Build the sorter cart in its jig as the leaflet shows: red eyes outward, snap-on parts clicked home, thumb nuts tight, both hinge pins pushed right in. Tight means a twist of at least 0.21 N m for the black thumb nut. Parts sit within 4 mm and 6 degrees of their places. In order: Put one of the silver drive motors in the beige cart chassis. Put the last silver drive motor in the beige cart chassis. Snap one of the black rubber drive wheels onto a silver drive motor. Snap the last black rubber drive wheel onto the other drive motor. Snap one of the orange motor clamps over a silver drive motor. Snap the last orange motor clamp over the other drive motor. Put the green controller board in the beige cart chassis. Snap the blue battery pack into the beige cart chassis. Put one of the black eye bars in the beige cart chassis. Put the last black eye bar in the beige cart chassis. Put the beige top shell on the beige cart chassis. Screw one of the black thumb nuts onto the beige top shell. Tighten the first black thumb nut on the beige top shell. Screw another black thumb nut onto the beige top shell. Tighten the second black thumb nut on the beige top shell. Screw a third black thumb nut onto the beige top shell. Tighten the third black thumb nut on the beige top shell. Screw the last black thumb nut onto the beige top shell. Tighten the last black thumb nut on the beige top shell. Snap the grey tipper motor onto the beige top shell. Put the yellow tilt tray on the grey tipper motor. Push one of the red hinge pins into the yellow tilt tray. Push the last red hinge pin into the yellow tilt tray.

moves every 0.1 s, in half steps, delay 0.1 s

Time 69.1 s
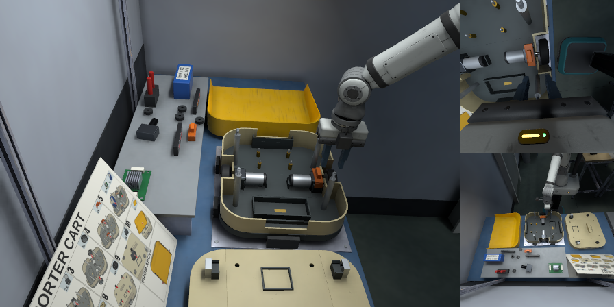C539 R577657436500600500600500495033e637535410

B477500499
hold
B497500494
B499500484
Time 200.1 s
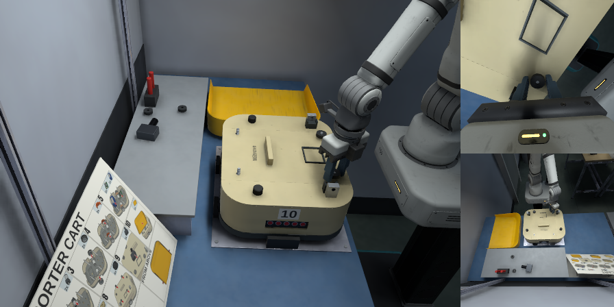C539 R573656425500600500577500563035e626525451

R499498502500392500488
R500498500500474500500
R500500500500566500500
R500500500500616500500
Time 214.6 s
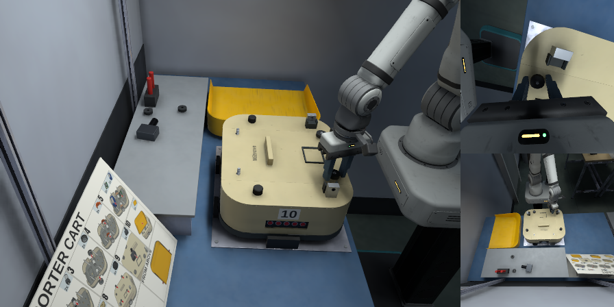C539 R573656425500600500410500456035e626525452

R500500500500376500500
R500498500500392500485
R500500500500474500500
R500500500500564500500
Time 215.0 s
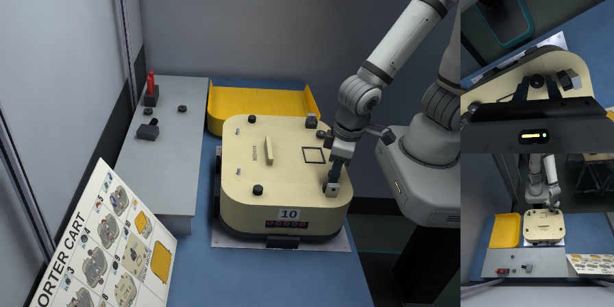C539 R573656425500600500468500405032e626525452

R501500498500614500500
R501500498500626500500
R500500500500628500500
R500500500500626500500
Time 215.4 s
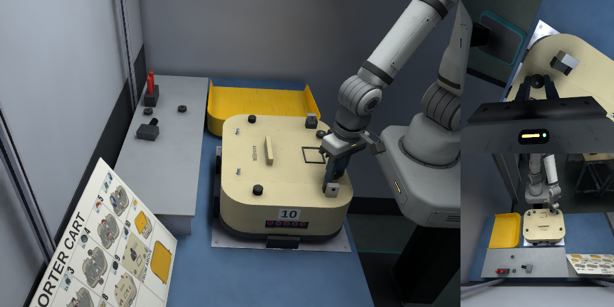C539 R574656425500600500411500455028e626525452

R500500500500628500500
R500500500500628500500
R500500500499626502500
R500500500499618502500
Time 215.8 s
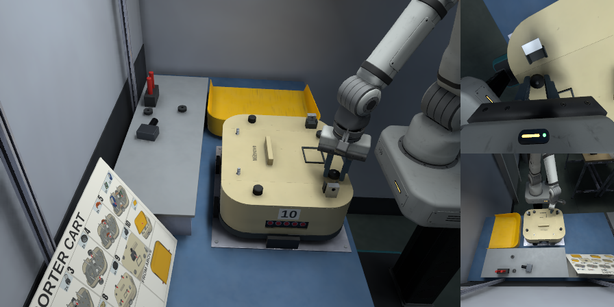C539 R573656425500600501409500541029e625525451

R502500501500578500500
R503500499500532500500
hold
hold
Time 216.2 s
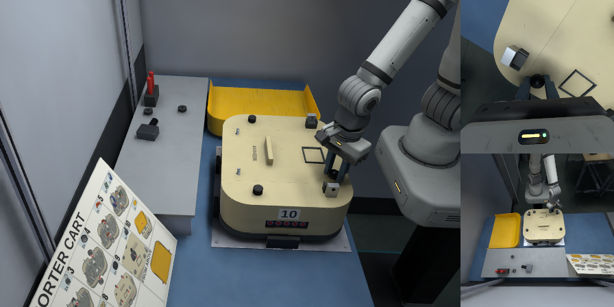C539 R573656425500600500436500577028e625525452

R501500498500500500510
hold
hold
hold
hold
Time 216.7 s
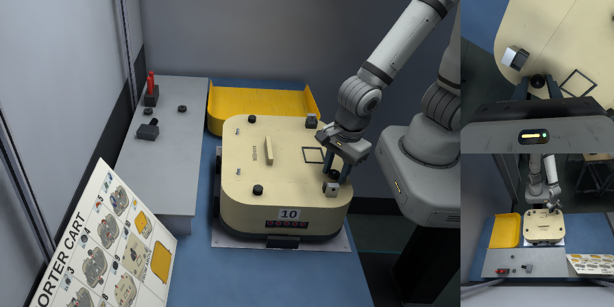C539 R573656425500600500437500577038e625525451

hold
R500498500500450500497
R500498500500400500500
R500500500500378500500
R500500500500376500500
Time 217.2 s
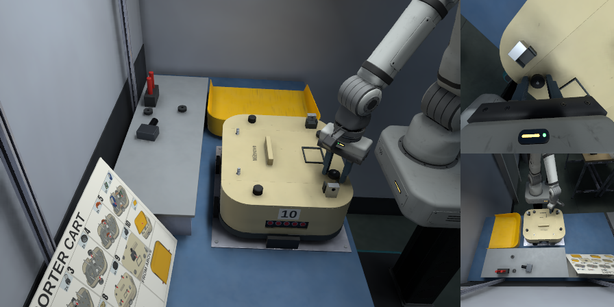C539 R573656425500600500414500551035e626525452

R500500500501376498500
R502500501501376498500
R500500500500376500500
R500500500500376500500
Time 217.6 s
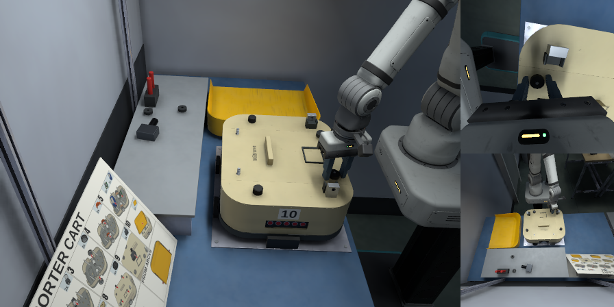C539 R573656425500600500406501466035e625525451

R500498500500376500500
R500500500500376500500
R500500500500376500500
R500500500501392498485
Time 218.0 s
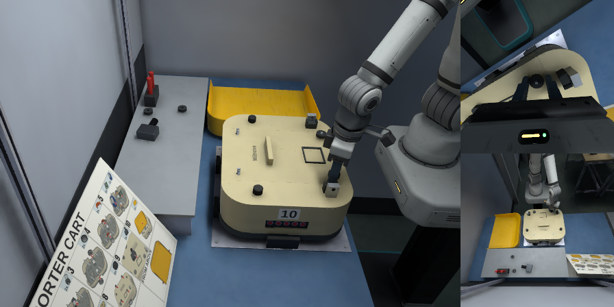C539 R573656425500600500468500405035e626525452

R500500500501474498500
R500500500500562500500
R502500501500610500500
R501500498500620500500
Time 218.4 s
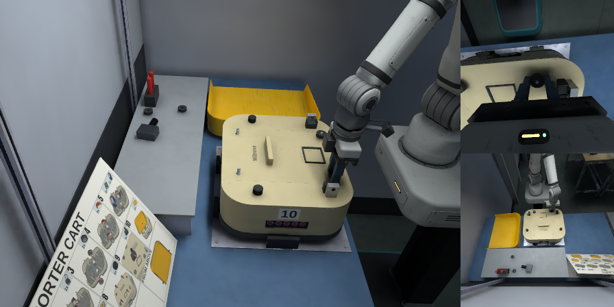C539 R573656425500600500491500400029e625525452

R501500498500622500500
R499500497500624500500
R501498498499624502500
R500498500499622502500
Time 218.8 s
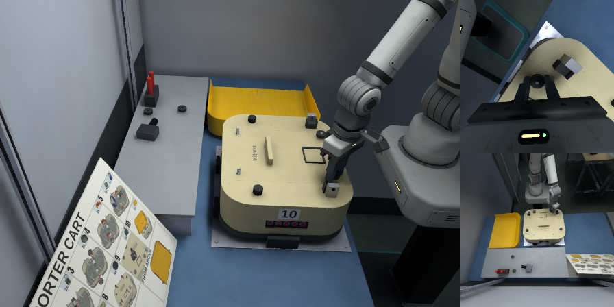C539 R574656425501600500419501442029e625525451

R500500500500622500500
R500500500500616500500
R500500500500576500500
hold
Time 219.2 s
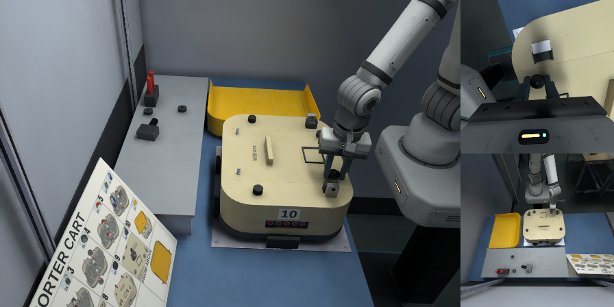C539 R573656425501600500403500523028e625525451

R502500501500506500500
hold
R502500501500502500490
R502500501500502500511
hold
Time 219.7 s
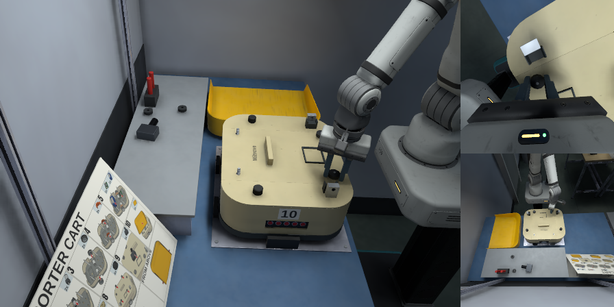C539 R573656425500600500406500535027e625525452

hold
hold
hold
hold
R500476500
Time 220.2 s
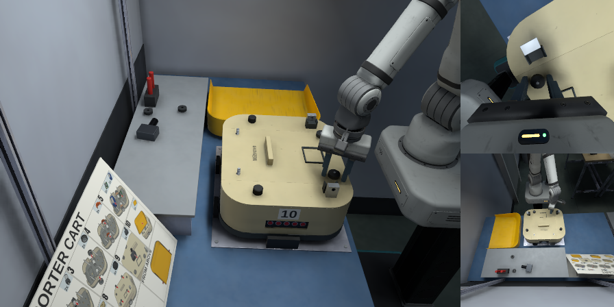C539 R574656425500600500406500535038e625525452

R496452503500498500513
R481432517500492500500
R462426531500484500500
R435438551500470500500
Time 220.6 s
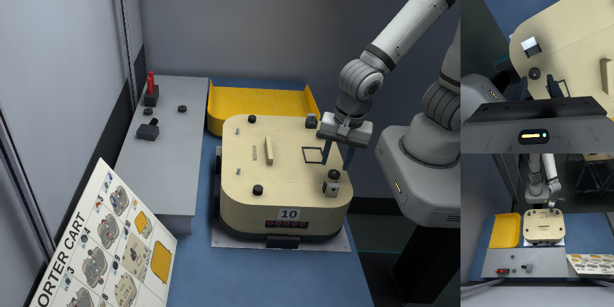C539 R571646427500600500405500532045e631523455

R418454562500454500500
R412472568503442499500
R417482563502432501500
R426490559502426501500
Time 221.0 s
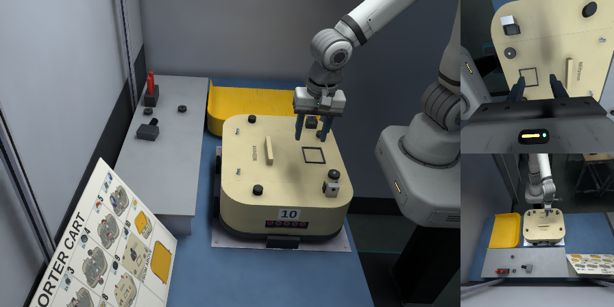C539 R554637439501600500400501498051e629524458

R430494555502424501500
R435498551502422501500
R437498547500422500500
R440498547500422500500
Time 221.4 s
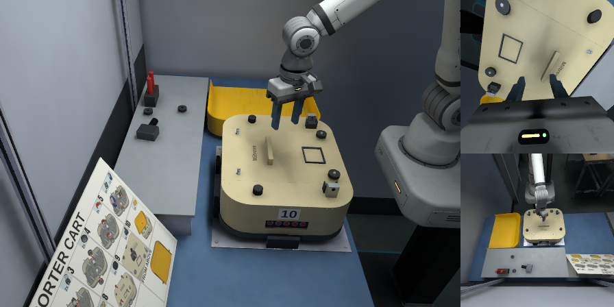C539 R540636451500600500416500445051e619526460

R440500547502422501500
R441502545502426501500
R444502542502432501500
R456502533500446500500
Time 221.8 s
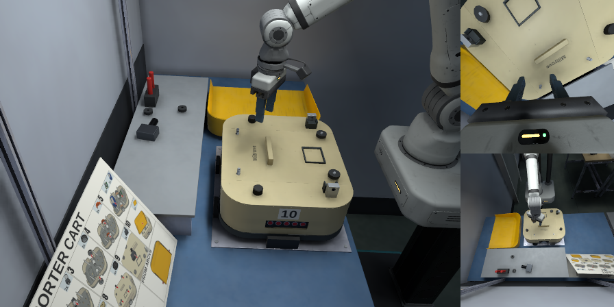C539 R528636460500600500457500410051e609530463

R471500523500460500500
R486500513
R495500504502494501500
hold
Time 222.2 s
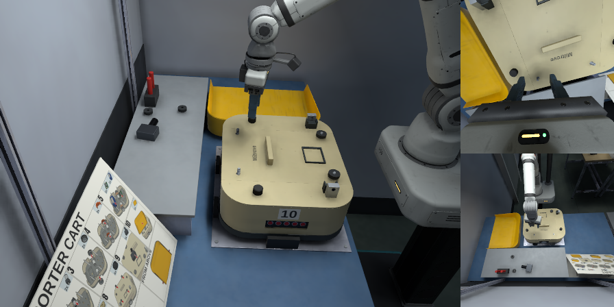C539 R522636464500600500479500402051e604533465

hold
R502498501500500500500
hold
R500500500 B502500500
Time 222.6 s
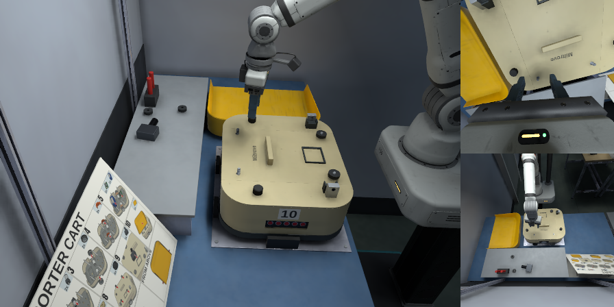C539 R522636464500600500480500402051e604533465

B510500500
B520500500
B530500500
B537500500
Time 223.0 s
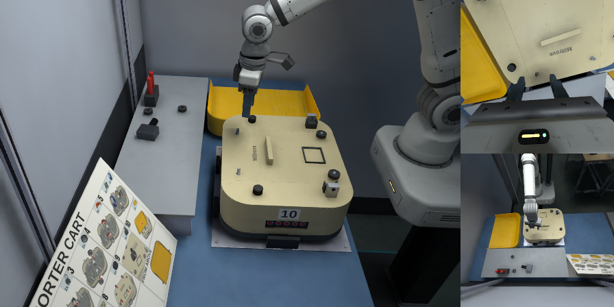C539 R517636464500600500480500402051e600533465

R500500500 B540500500
B539500500
B534500500
B527500500
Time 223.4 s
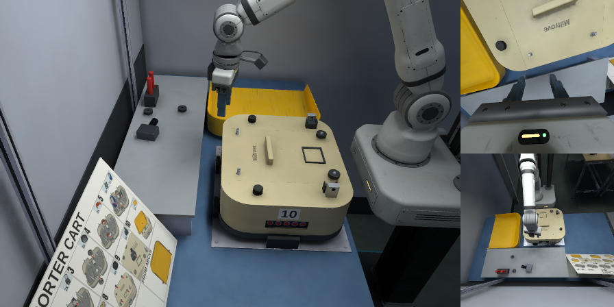C539 R500636464500600500480500402051e584533465

B517500500
hold
hold
hold
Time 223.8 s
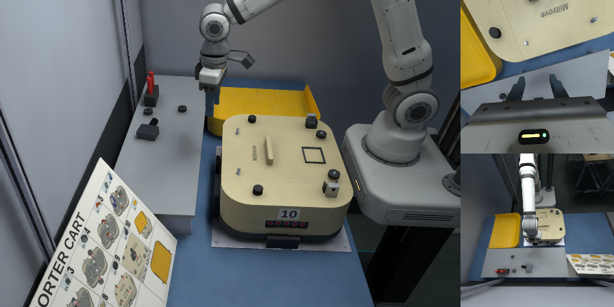C539 R495636464500600500480500402051e577533465

hold
hold
hold
R491500509500486500500
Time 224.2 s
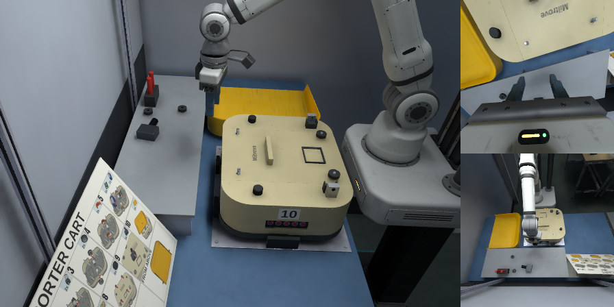C539 R495636464500600500480500402051e576533465

R475502520500468500500
R459504532500448500500
R448504540500434500500
R442504546500426500500
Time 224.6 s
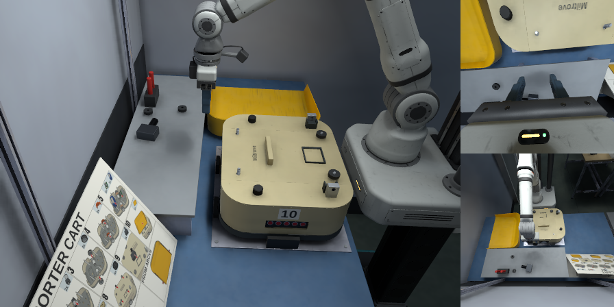C539 R489637469500600500507500400051e573535466

R439506548500422500500
R438508550500420500500
R438510550502420501500
R438510550502420501500
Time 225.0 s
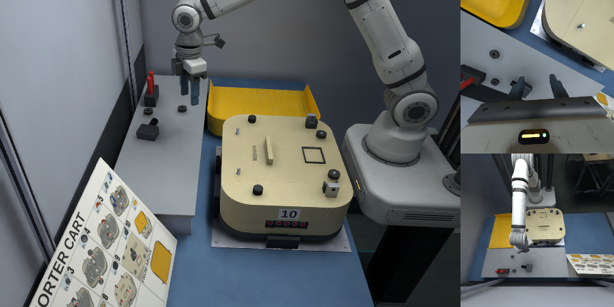C539 R476638479501600500559499419051e563542470

R438510550502420501500
R433514554500422500500
R428520556500424500500
R422528562500428500500
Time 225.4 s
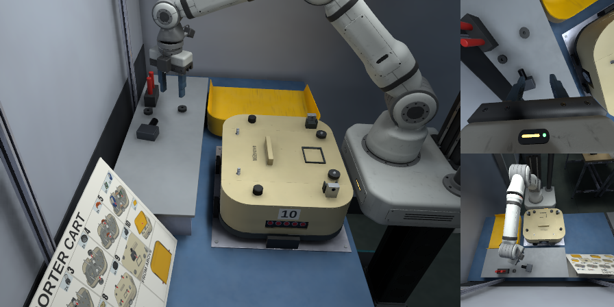C539 R462641490501600500593499464051e552553475

R416536565502434501500
R419552563501448503500
R429566554499462502500
R455566535500478500500
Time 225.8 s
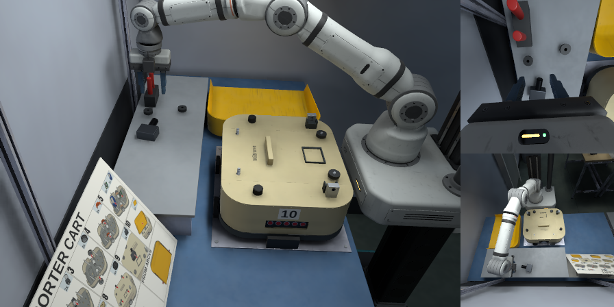C539 R446650503500600500600500506051e537574483

R479556518
R494530503501498503500
R500510500
hold
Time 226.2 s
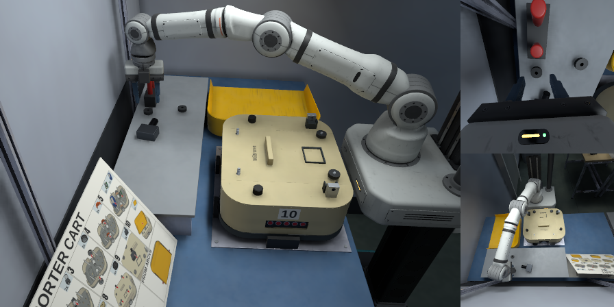C539 R441659506500600500599500514051e531590486

hold
R498514499
R498530499500502500500
R498540499
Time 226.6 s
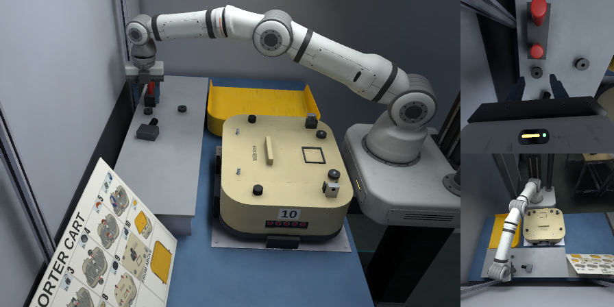C539 R441661506500600500599500513051e531589486

R498538499
R500534500502500501500
R500530500
R500516500
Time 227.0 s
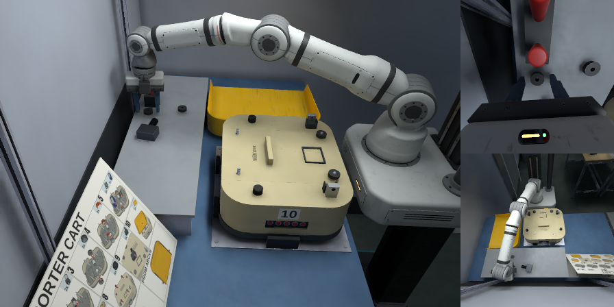C539 R441669506500600500599500513051e530593486

hold
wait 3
R500502500500500500460
R500502500500500500460
R500502500500500500460
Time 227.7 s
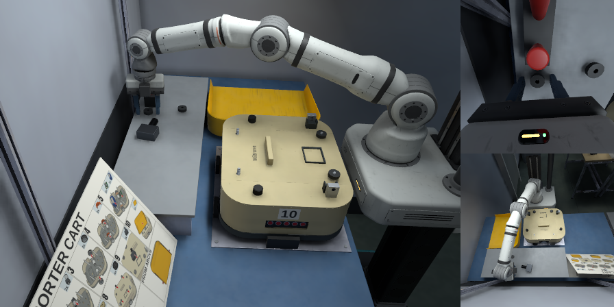C539 R441670506500600501599500513051e530593486

R500500500500500500460
R500500500500500500464
hold
hold
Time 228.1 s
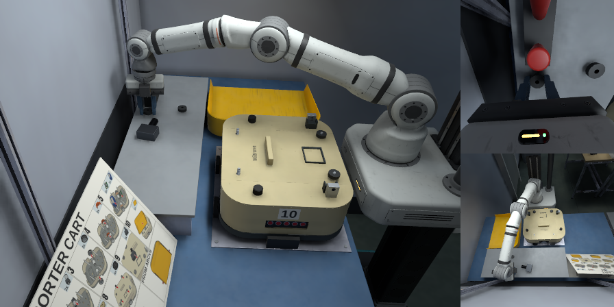C539 R441671506500600501599500513028e530594486

R503496499
R504480497
R510462490
R529452468500496500500
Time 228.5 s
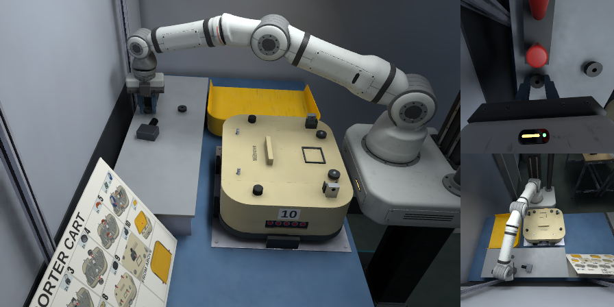C539 R441668506500600501599500513028e530592486

R550454443500490500500
R569456422500478500500
R580460410498468499500
R584464407499456497500
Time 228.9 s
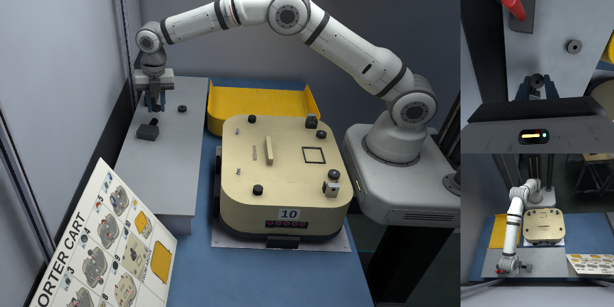C539 R452659493499600501597501523028e538572480

R581468408499448497500
R580470410499442497500
R579470411501440498500
R579470411501440498500
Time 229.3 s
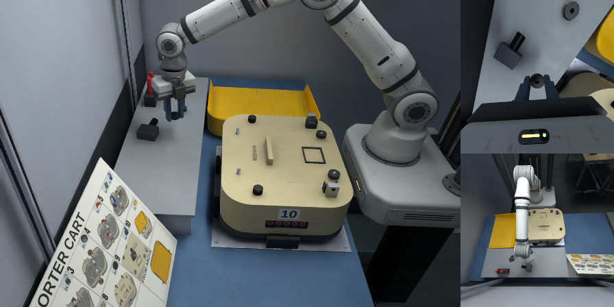C539 R469653474500600500582500558028e550553470

R580472410499440497500
R580474410499440497500
R577474410498442499500
R578474409498444499500
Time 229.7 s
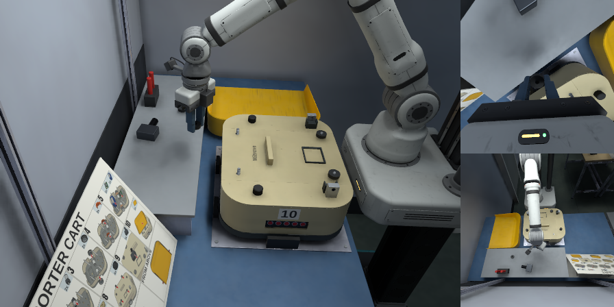C539 R486647455500600501550499587028e564541461

R581476408498446499500
R585480405501454498500
R582482406501464498500
R572490416498478499500
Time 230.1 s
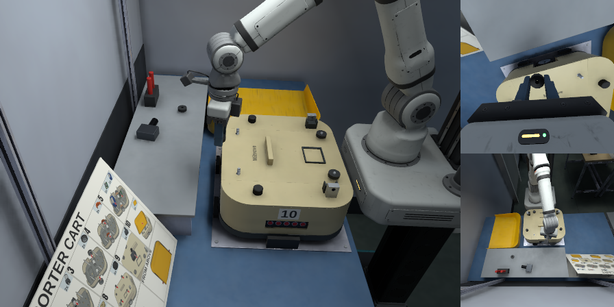C539 R503642436500600501516499599028e577533455

R558500434498488499500
R536516460
R515526481
R501522494
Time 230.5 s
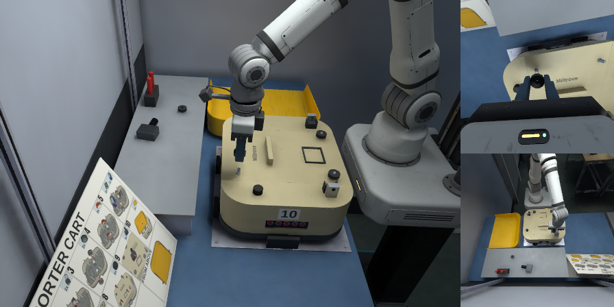C539 R513644424500600501507499600028e584530450

hold
hold
hold
hold
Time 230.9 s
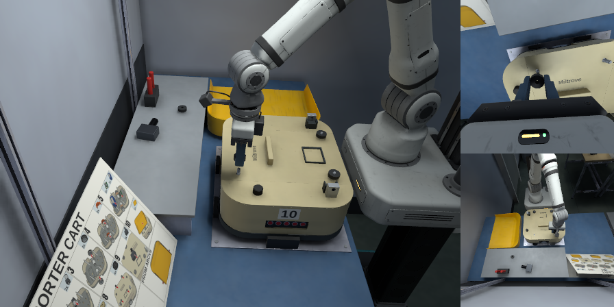C539 R513646424500600500508500600028e583531449

hold
R499500502
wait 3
R503508499
R506518501498500499500
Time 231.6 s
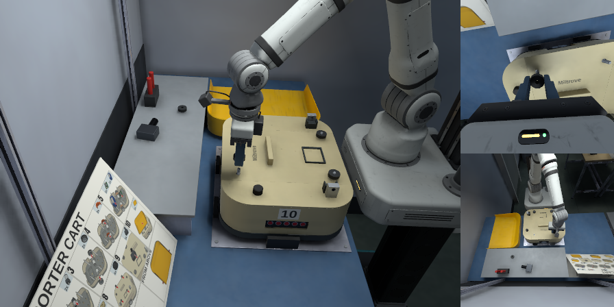C539 R513646424500600500508500600028e583531450

R503528502
R502530501
R500530500
R501526498
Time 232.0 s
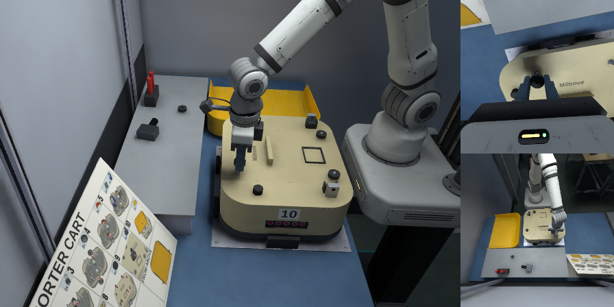C539 R514651424501600500508500600028e580532449

R500516500
hold
hold
hold
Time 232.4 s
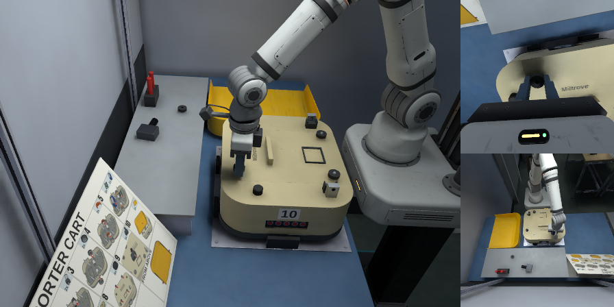C539 R514654424501600500508500600027e578533448

hold
R500506500
R500512500500508500500
R500510500500548500500
R501506498500592500500
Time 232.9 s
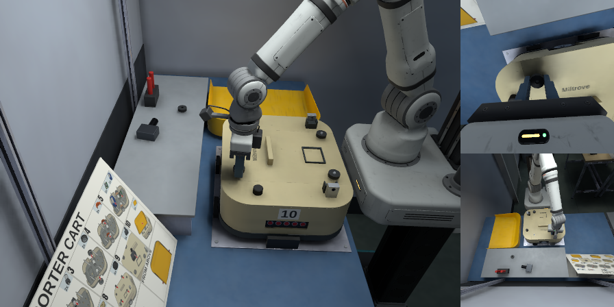C539 R514655424501600500513500599027e578534448

R501506498500616500500
R503506499500622500500
R503506499500622500500
R503506499501622498500
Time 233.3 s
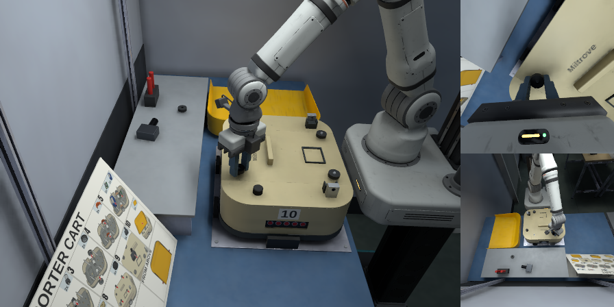C539 R514655424500600500581500558027e578534448

R503506499501622498500
R503506499500622500500
R503506499498622499500
R504504500498622499500
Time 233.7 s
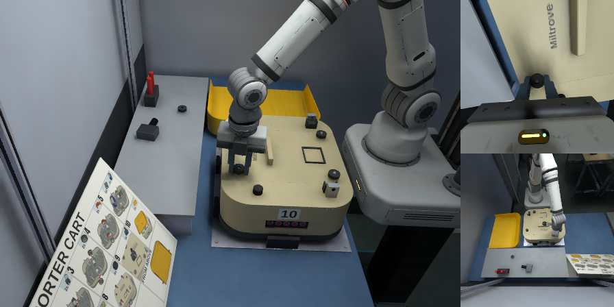C539 R513655424500600500597500476027e578534448

R504504500499622497500
R504504500499622497500
R504504500500622500500
R505504498499622497500
